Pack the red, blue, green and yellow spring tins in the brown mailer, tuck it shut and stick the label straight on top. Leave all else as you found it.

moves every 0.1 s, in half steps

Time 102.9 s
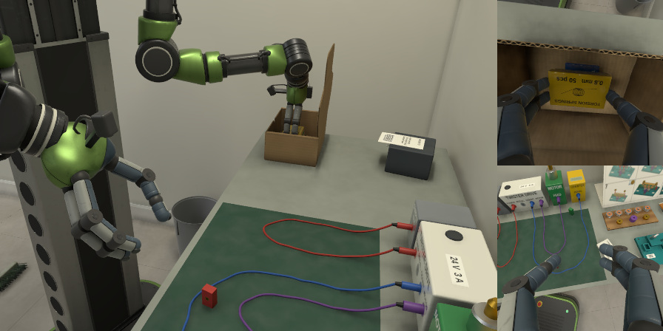C527 R470574351566571475465499406056t500463645i512536647m488536647e388555423 L534612530499600500526500596078t500546645i512450646m488450646e445555498

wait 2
Lt500486499i500513500m500513500
Lt500499500i500500501m500500501
Lt500501500i500498500m500498500
Lt500502500i500497500m500497500
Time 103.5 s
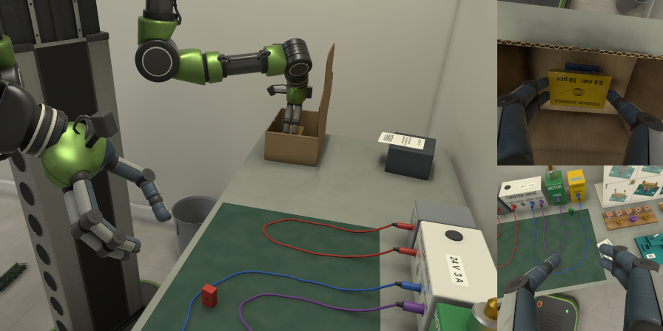C527 R470574351566571475465499406056t500463645i512536647m488536647e388555423 L534612529500600500526500597082t500547645i512448647m488448647e445555497

Lt500503500i500497500m500497500
Lt500510500i500493500m500493500
Lt500510500i500494500m500495500
Li500498500m500498500
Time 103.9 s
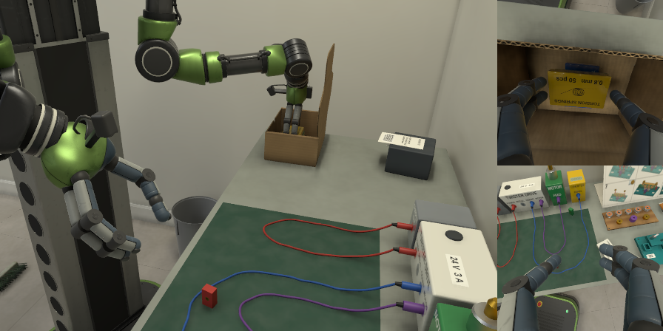C527 R470574351566571475465499406056t500463645i512536647m488536647e388555423 L534612530500600500526500597096t500556645i512442647m488442647e445555497

Lt500502500
Lm500501500
L498486501i500501500
L498464501
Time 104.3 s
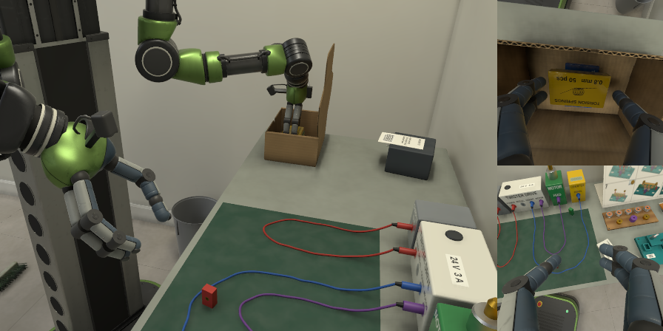C527 R470574351566571475465499406056t500463645i512536647m488536647e388555423 L534612530499600500526500596098t500558645i512442647m488443647e445555497

L499434496497498499500
L499404487494498496500
L499398458481494490500
L496416418466488483500
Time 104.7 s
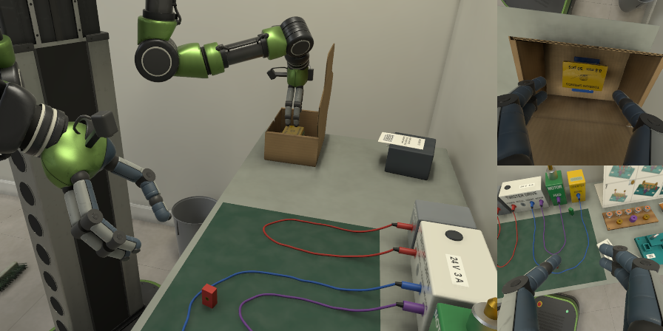C527 R470574351566571475465499406056t500463645i512536647m488536647e388555423 L535598526503600495524504597098t500558645i512443647m488443647e445555498

L491444381450482483500
L489468361439478485500
L487482351433476492500
L490492345431472499500
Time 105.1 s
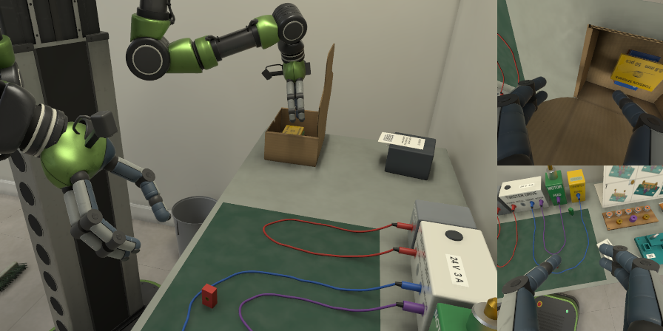C527 R470574351566571475465499406056t500463645i512536647m488536647e388555423 L534592503513593465514533593098t500558645i512443647m488443647e440554498

L493494344431470505500
L497496342435468510500
L498494344439466515500
L495490343443464520500
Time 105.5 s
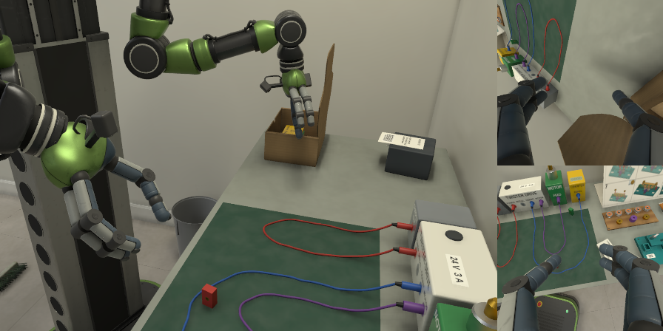C527 R470574351566571475465499406056t500463645i512536647m488536647e388555423 L533591478518577439497563578098t500558645i512443647m488443647e439554500

L485484345447462525500
L471478346449460530500
L452470353452458538500
L434466363455456545500
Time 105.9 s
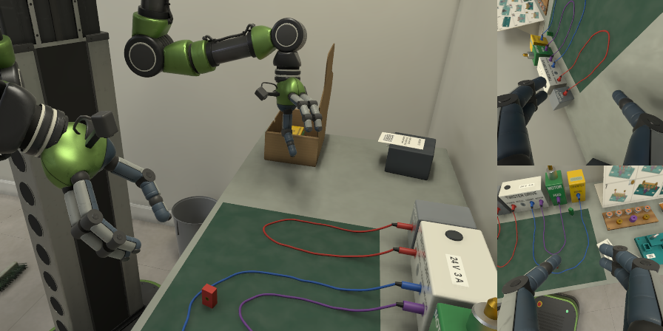C527 R470574351566571475465499406056t500463645i512536647m488536647e388555423 L529587453522562425470578555098t500558645i512443647m488443647e440554504

L418464377460456556500
L407462392463458566500
L407464416469460570500
L418466437475466570500
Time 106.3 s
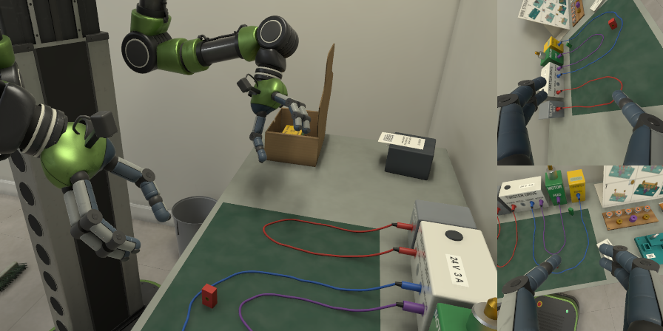C527 R470574351566571475465499406056t500463645i512536647m488536647e388555423 L516581436522554419435570529098t500558645i512443647m488443647e437553509

L438470457483472560500
L459478473488480546500
L477486485493488531500
L489494494496494517500
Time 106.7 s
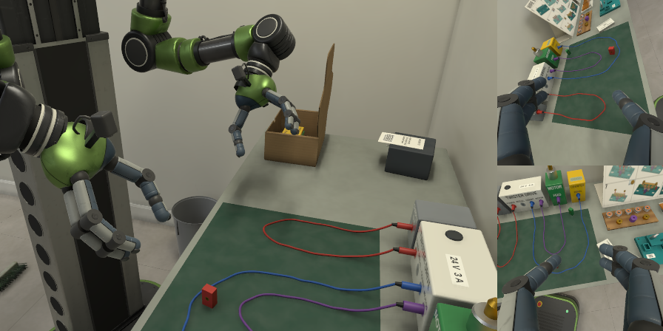C527 R470574351566571475465499406056t500463645i512536647m488536647e388555423 L509577431518554418417553517098t500558645i512443647m488443647e437553510

hold
hold
hold
hold
B499502502
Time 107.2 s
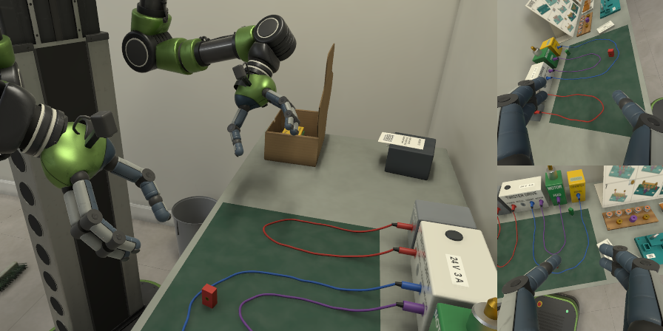C527 R470574351566571475465499406056t500463645i512536647m488536647e388555423 L509577431517554417416551516098t500558645i512443647m488443647e437553510

B495509508
L499498503 B490518517
B485528526
B480537534
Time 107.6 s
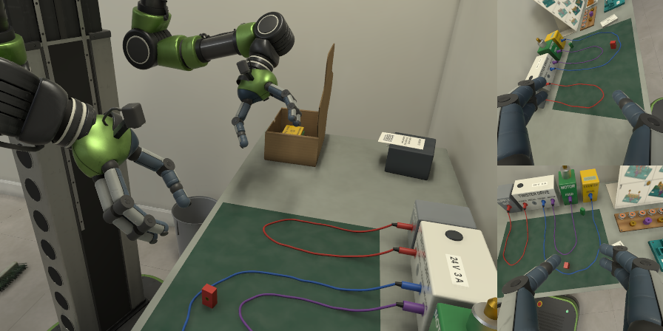C527 R477574363568571479470500404056t500463645i512536647m488536647e391555430 L512577445522554419415551511098t500558645i512443647m488443647e436553519

B475545541
B471551547
B468556552
B466559555
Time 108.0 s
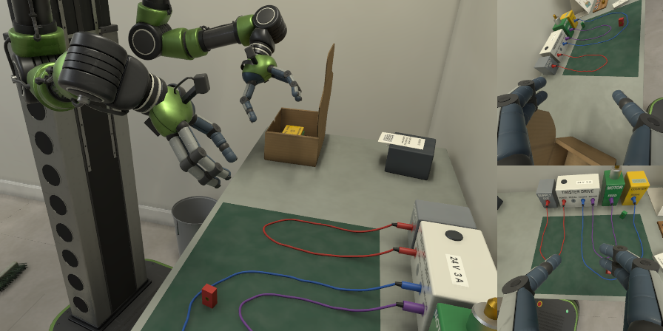C527 R493574400570571488484500401056t500463645i512536647m488536647e398555451 L516577485533554422414551499098t500558645i512443647m488443647e431553545

B465560556
B465559556
B466558555
B468555552
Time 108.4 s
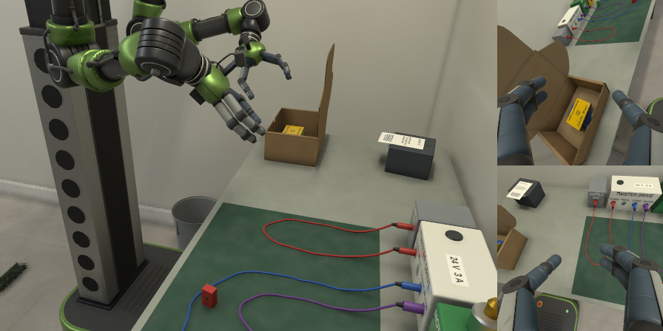C527 R505574443571571500500499400056t500463645i512536647m488536647e403555478 L513577531545553428415551485098t500558645i512443647m488443647e420553576

B471550547
B475543541
B480536533
B485527525
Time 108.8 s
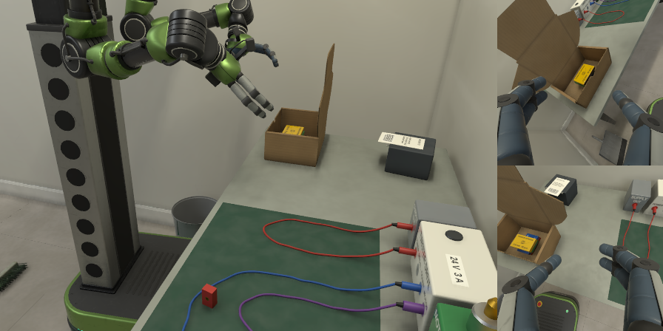C527 R508574474570571507511499401056t500463645i512536647m488536647e403555498 L507577562553553434418551476098t500558645i512443647m488443647e408553598

B491518517
B496508508
hold
hold
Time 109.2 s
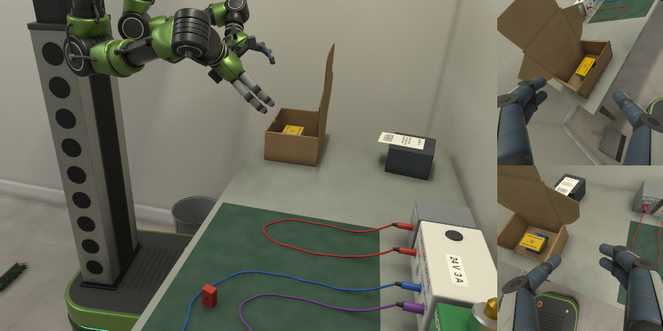C527 R509574479570571509513499401056t500463645i512536647m488536647e403555503 L505577567554553435418551474098t500558645i512443647m488443647e405553603

hold
hold
hold
R508498505494494496500t500503500i500497500m500497500 L519500505499498496500t500496500i500503500m500503500
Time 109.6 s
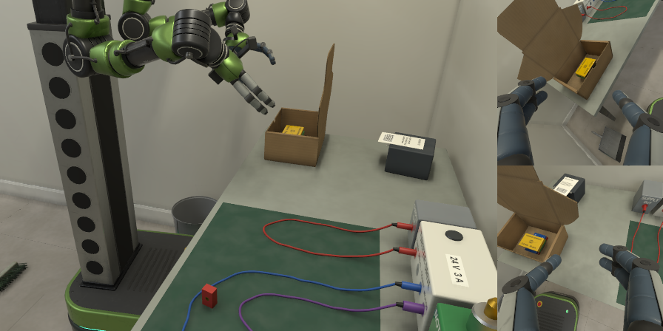C527 R509574479570571509513499401056t500463645i512536647m488536647e403555503 L506577567554554435418551474098t500558645i512443647m488443647e405553603

R522502502489486494500t500507500i500494500m500494500 L548502503498496494500t500487500i500511500m500512500
R545504500482474486500t500507499i500495499m500495499 L588504500496492491500t500487500i500512500m500512500
R561508498476466482500t500503500i500497500m500497500 L620506499496490489500t500487500i500511500m500512500
R577508500470458477500t500505500i500495500m500495500 L643506503495490487500t500487500i500512500m500512500
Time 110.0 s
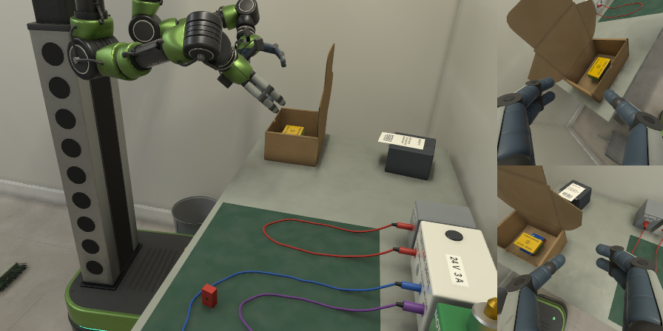C527 R516575479574566512527488404045t500469645i512531646m488531646e407555500 L520578567559550436422555470069t500543645i512456647m488456647e413555604

R584508502465452475500 L652504506t500488500i500512500m500512500
R589508502462450474500t500503500i500496500m500496500 L656500510499498496500t500488500i500512500m500512500
R587508503462450474500t500509498i500493499m500493499 L656496510501502502500t500495500i500512500m500512500
R581506503465452475500t500500501i500499500m500499500 L653492512503506507500t500495500i500505500m500505500
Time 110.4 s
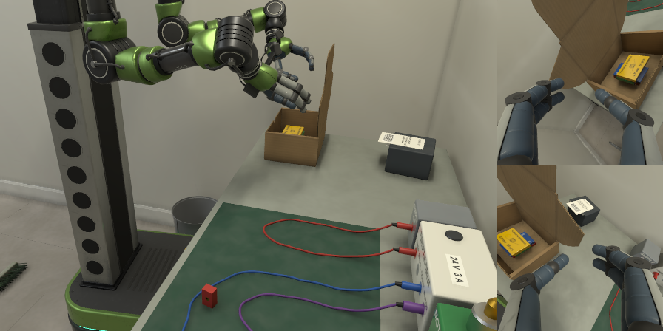C527 R531576479579558520547464419031t500476645i512525646m488525646e419556493 L545579569561548436423556469043t500531645i512470647m488471647e436556605

R572506502470458477500t500498500 L644490511506508510500t500496500i500505500m500505500
R555504503476466482500t500496501 L616488511506508510500i500503499m500503499
R539502500482476488500 L585490510505506509500t500489497i500509498m500509498
R520500501 L547492505t500497499i500503499m500503499
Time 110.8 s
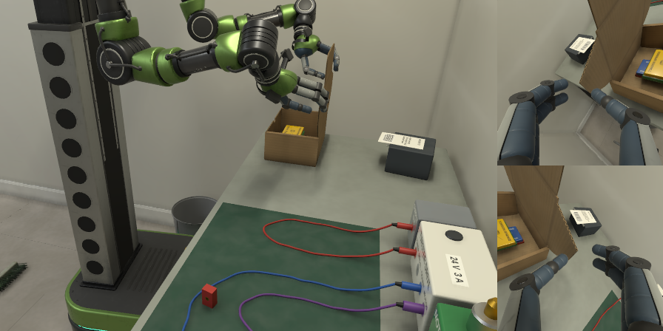C527 R540577480580554528557450435036t500473646i512526646m488526646e428555489 L564578570555553435419552474029t500523644i512476646m488477646e460551606

Lt500502501i500500501m500499501
hold
hold
hold
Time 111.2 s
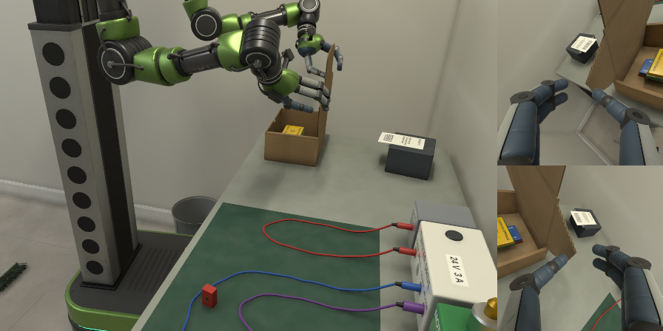C527 R540577480580554528557449436036t500473646i512526646m488526646e429554488 L565577571555553435419552474035t500527646i512474647m488474647e463549607

hold
hold
R502510510501496502500t500504500i500497500m500497500 L496510491501504504500t500495500i500505500m500505500
R503520520502492506500t500505500i500496500m500496500 L493522481501508508500i500506500
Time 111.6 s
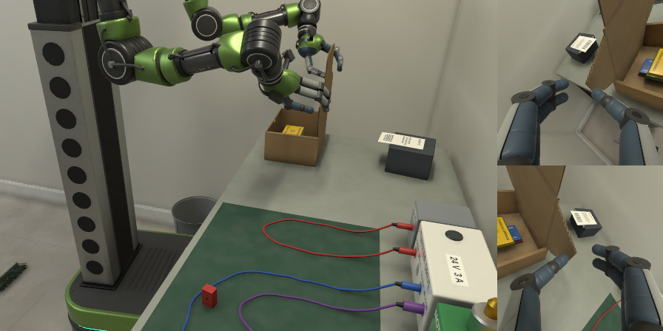C527 R541578480579554529558449437033t500475646i512525646m488525646e429554488 L565578570554554435418551475031t500525646i512476647m488476647e463549606

R507532529504490509500t500505500i500496500m500496500 L491532471502510512500t500495500i500506500m500506500
R510536531503488514500t500505500i500496500m500496500 L491538467503512514500t500495500i500506500m500506500
R510536531503488514500t500505500i500496500m500496500 L491536467505512513500t500495500i500506500m500506500
R506532528502490512500t500505500i500496500m500496500 L493530471504510511500t500495500i500506500m500506500
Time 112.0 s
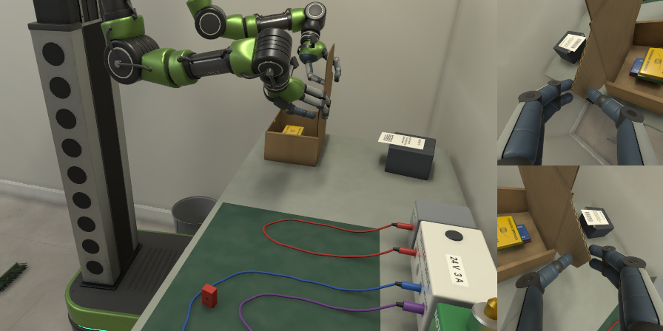C527 R542584485573559535565454440022t500481646i512520646m488520646e433554488 L564584565545559433413546481018t500519646i512483647m488483647e467548605

R503520520t500505500i500496500m500496500 L493520481t500495500i500506500m500506500
Rt500505500i500496500m500496500 L494510490t500495500i500506500m500506500
Rt500505500i500496500m500496500 Lt500495500i500506500m500506500
Rt500505500i500496500m500496500 Lt500495500i500506500m500506500
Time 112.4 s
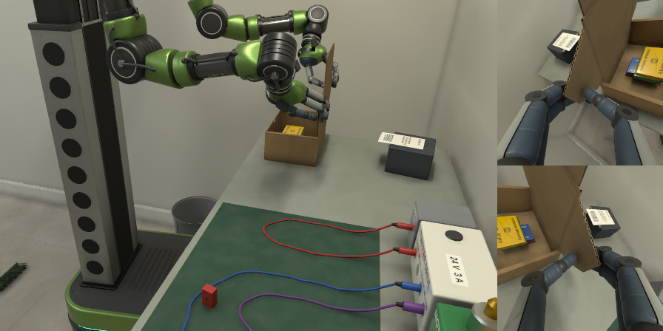C527 R543586487571560536567456441012t500487646i512515646m488515646e434553487 L563586563543560433412544483005t500513646i512490647m488490647e468547604

Rt500505500i500496500m500496500 Lt500495500i500507500m500506500
R498498501501500502500t500505500i500496500m500496500 Lt500499499i500502499m500502499
R493498503503506507500t500505500i500496500m500496500 L492498501500494506500t500490495i500508496m500508496
R485498506507514512500t500501500i500496500m500495500 L483498500501486515500t500481490i500515492m500514492
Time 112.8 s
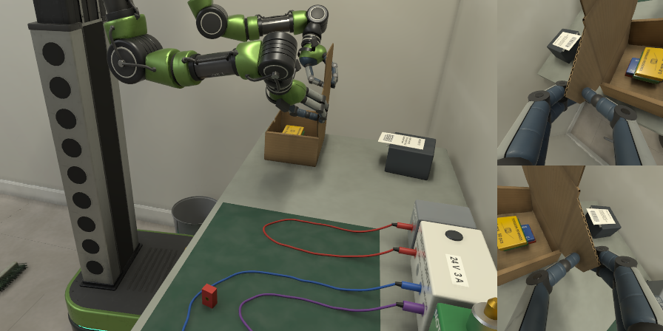C527 R542586487570561536567458439004t500491646i512512647m488513647e435553487 L563586563543561433411542482001t500510645i512493647m488493647e468547604

R478498511510524520500t500505498i500497499m500497499 L475496501502476523500t500476486i500519489m500519490
R473498515514530525500t500514492i500490495m500490495 L470496501503470529500t500478487
R473496519517534528500t500522486i500484492m500483491 L465496498500466532500t500479488i500518491
R472496522520536529500t500523486i500484492m500481490 L466496496496464534500i500517492m500519490
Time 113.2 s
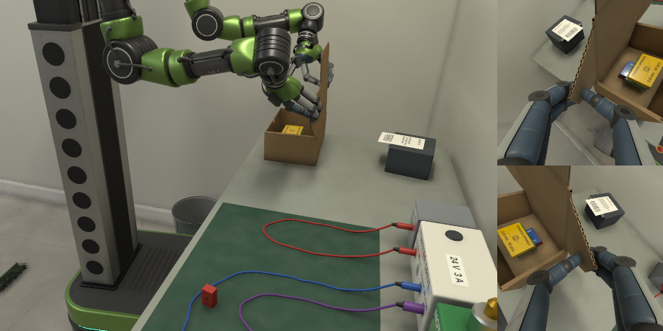C527 R539586489567568529561472426000t500495643i512509645m488511646e432554489 L559586563543568441410529467000t500508644i512495645m488493646e465549604

R475498525523536526500t500520488 L465496492493464533500i500516492
R476498526523538521500t500519489m500481491 L466498490491462531500
R479498529524538518500 L466498485487462528500
R480498531525540514500m500482492 L466498483487460527500
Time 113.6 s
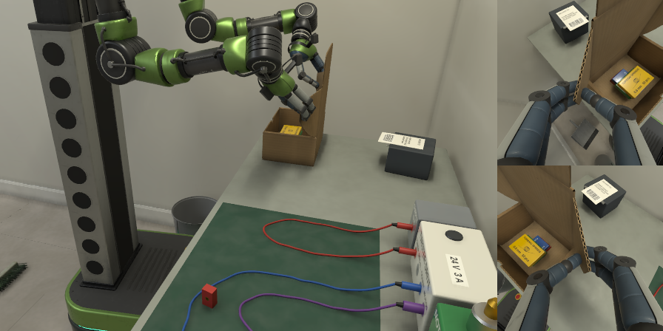C527 R535586493564573524547488412000t500495643i512509645m488510645e427555491 L554586562543573447415511448000t500508644i512495645m488494645e459551604

R483498532526540511500 L467498481483460524500
R483500534526540507500 L468498478480460521500
R486500535525542503500m500484493 L472500477480458514500
R488502535522544500500 L474500476482456509500
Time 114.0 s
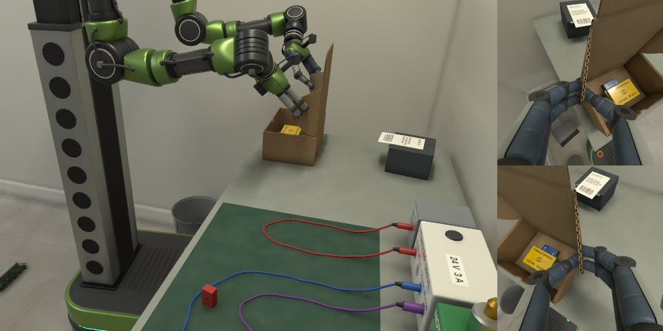C527 R533586498565573519526503403000t500495644i512509645m488509644e420556494 L549586559546573450429497430000t500509644i512495645m488494645e451553604

R490502536516546496500 L475502475485454506500m500516492
R491502533510548494500 L475502473488452502500
R493504533508548493500 L477502473489452498500
R495504532507548491500 L479502474490450495500
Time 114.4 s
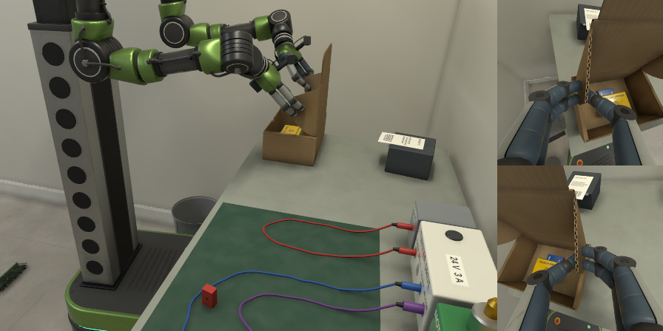C527 R532586503570571506499508400000t500494644i512509645m488508644e409556496 L546587555557571459450491414000t500509644i512495645m488495645e439555603

R498506533506548489500t500521488m500486494 L481502473488452492500
R497506531505546485500 L481504473487454490500
R490514530503536475500 L478510481486464480500
R482522526499526464500 L472518489483474468500
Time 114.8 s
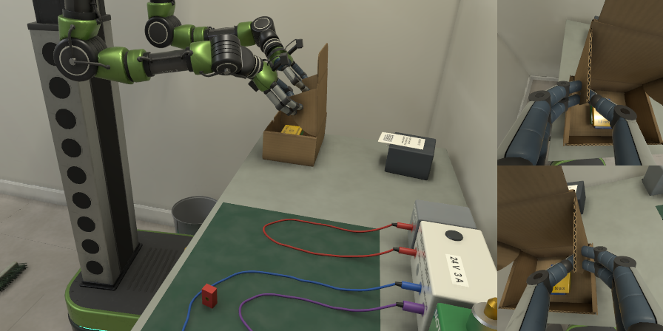C527 R532587507575565490477512404000t500494644i512509645m488508644e400555495 L543588551570565470471488405000t500509644i512495645m488495644e427556605

R474530521493514455500 L470526499483486457500
R469536514488506453500 L470532505486494452500
R470540505485498454500 L472536511488500451500
R472544500481494456500 L477538513490506452500t500477487i500515493m500515494
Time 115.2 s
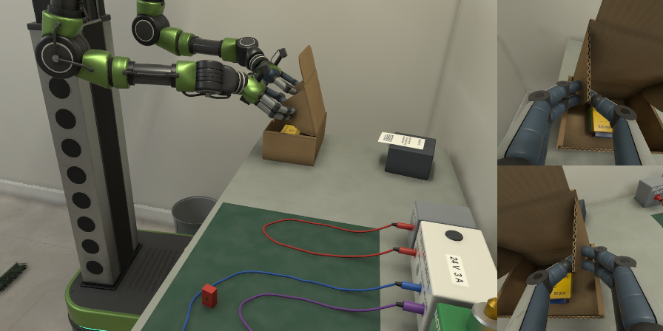C527 R528592509589544485477513404000t500494644i512509644m488508644e391553493 L539593552584544468471487405000t500509644i512495645m488495644e416555608

R474546493480488459500 L480538516495512453500
R477544490476484460500 L486538518499516453500
R482538488478484466500 L489532517501516459500
R487528490481488473500 L495524515502512467500
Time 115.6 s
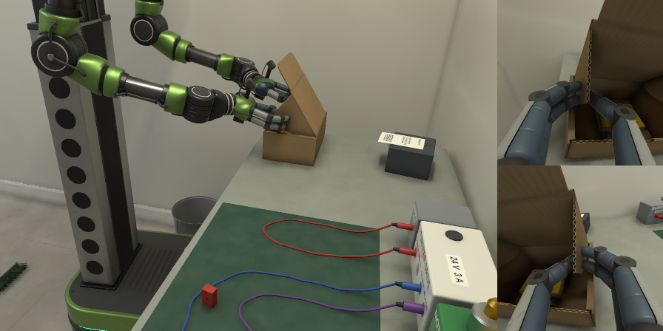C527 R524597508597523488487506401000t500494644i512508644m488508644e389552494 L537598554589523461461494408000t500509644i512495645m488495645e415555607

R493518492486492482500 L497514510503508480500
hold
hold
hold
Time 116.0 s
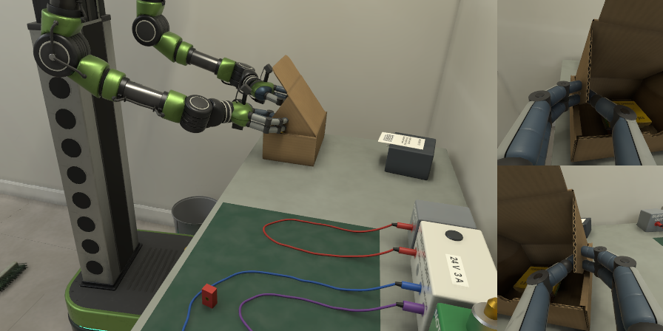C527 R524599507598517490489502401000t500494644i512508644m488508644e389552495 L537599555590517459459498409000t500509644i512495645m488495645e416555607

L497498499
hold
Rt500512494i500492497m500493498
Rt500501500i500499500m500499500
Rt500499500i500501500m500501500
Rt500498500i500502500m500502500
Rt500497499i500504500m500504500
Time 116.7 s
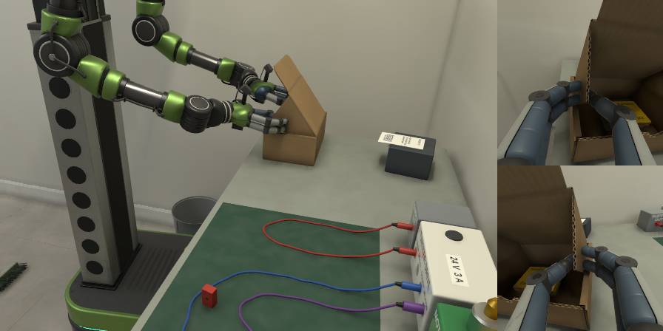C527 R524599507598517490489502401002t500492645i512510645m488510645e390552495 L537599555590517459459498409000t500509644i512495645m488495645e416555607

Rt500490500i500508501m500508501
Rt500481500i500518501m500520501
Rt500478501i500521502m500522502
Ri500514501m500514501
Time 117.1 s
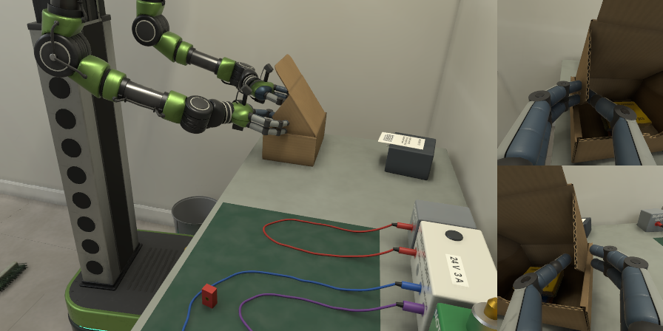C527 R524599507598517490489502401035t500475645i512526646m488527646e390552495 L537599555590518459459498409000t500509644i512495645m488495645e416555607

hold
Ri500502500
hold
R488496502t500499500i500501500
R467492509
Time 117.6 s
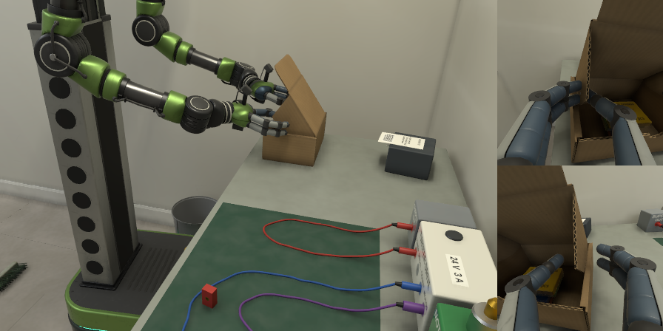C527 R524599507598517490489502401049t500467646i512532647m488532647e390552495 L537599555590518459459498409000t500509644i512495645m488495645e416555607

R442484516497496499500 Lt500476486i500514494m500514494
R418472521492488497500
R416452526483474494500
R431430533469456493500
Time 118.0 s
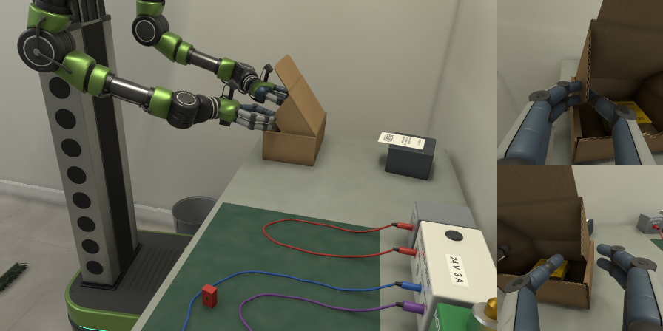C527 R513595510599515495495499400050t500466645i512533647m488532647e380549495 L537599555590518459459498409000t500509644i512495645m488495645e416555607

R450412543455442494500
R462400551443438496500
R467392558434440500500
R469382559428444502500
